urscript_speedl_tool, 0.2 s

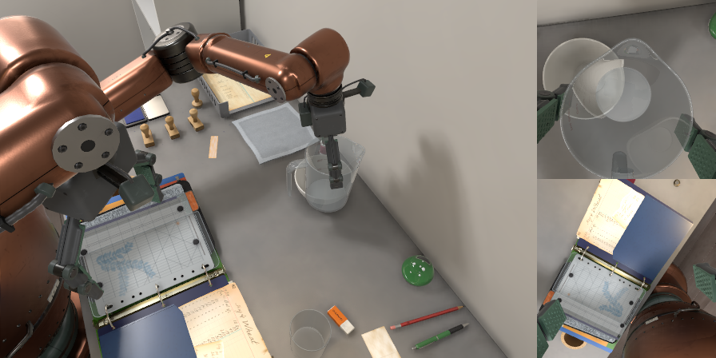R -193 467 276, 0 100 0, -33 0 -94, 138. L 129 659 588, 18 98 1, 4 0 -100, 116. Camera 870, -1 77 63, 100 1 0

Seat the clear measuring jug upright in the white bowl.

speedl(in_tool([0.000, 0.000, 0.000, 0.00, 0.00, 0.00]), a=5) # right
rq_move(0) # right
speedl(in_tool([0.015, -0.186, 0.013, 0.00, 0.00, 0.00]), a=5) # left
rq_move(50) # left
